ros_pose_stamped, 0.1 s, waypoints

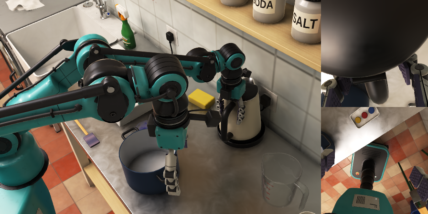R 577 51 1302, 0 0 -100, 0 -100 0, 116. L 667 508 1011, -1 -1 -100, 91 -42 -1, 59. Camera 710 -436 1960, -22 70 -68, 98 18 -13
right_pose: {position: {x: 0.5773, y: 0.0510, z: 1.3019}, orientation: {x: 1.000, y: 0.000, z: -0.001, w: 0.001}}
right_gripper: {position: 0.1160}
left_pose: {position: {x: 0.6673, y: 0.5084, z: 1.0109}, orientation: {x: -0.844, y: -0.536, z: 0.006, w: 0.000}}
left_gripper: {position: 0.0587}

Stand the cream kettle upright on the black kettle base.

right_pose: {position: {x: 0.5767, y: 0.0505, z: 1.3024}, orientation: {x: 1.000, y: 0.000, z: 0.000, w: 0.001}}
left_pose: {position: {x: 0.6664, y: 0.5081, z: 1.0138}, orientation: {x: -0.844, y: -0.536, z: 0.003, w: 0.002}}
left_gripper: {position: 0.0595}
